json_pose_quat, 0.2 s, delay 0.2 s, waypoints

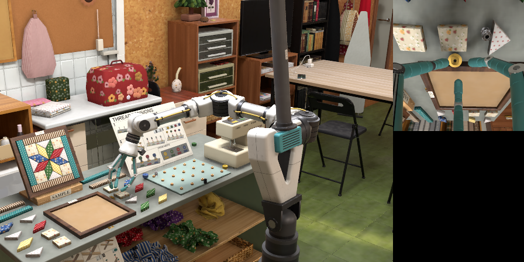R 671 262 817, 1 42 -91, -87 45 20, 38, tips 0 -25 199, 22 13 200, -22 12 199. Base. Camera -893 1389 1717, 66 -68 -32, -71 -70 1
{"arm": {"position": [0.671, 0.262, 0.817], "rotation": [0.115, -0.490, 0.844, 0.183], "gripper": 0.038, "thumb": [0.000, -0.025, 0.199], "index": [0.022, 0.013, 0.200], "middle": [-0.022, 0.012, 0.199]}, "base": [0.000, 0.000, 0.000]}

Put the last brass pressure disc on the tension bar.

{"arm": {"position": [0.675, 0.266, 0.802], "rotation": [0.169, -0.481, 0.828, 0.234], "index": [0.022, 0.013, 0.199]}}
